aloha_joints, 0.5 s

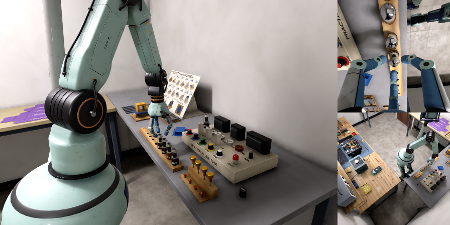R joints -34 20 129 -10 25 -102, 292 208 99, 0 0 -100, -81 58 0, 38, tips 0 -27 146, 23 14 146, -24 14 146. Torso joints 284. Base. Camera -5 -586 493, 38 86 -33, 91 -42 -5
[-0.590, 0.354, 2.256, -0.171, 0.430, -1.775, 0.27, 0.000, -0.027, 0.146, 0.023, 0.014, 0.146, -0.024, 0.014, 0.146, 0.284, 0.000, 0.000, 0.000]

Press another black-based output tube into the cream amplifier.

[-0.587, 0.406, 2.258, -0.195, 0.376, -1.752, 0.17, 0.000, -0.019, 0.146, 0.016, 0.010, 0.146, -0.018, 0.010, 0.146, 0.284, 0.000, 0.000, 0.000]
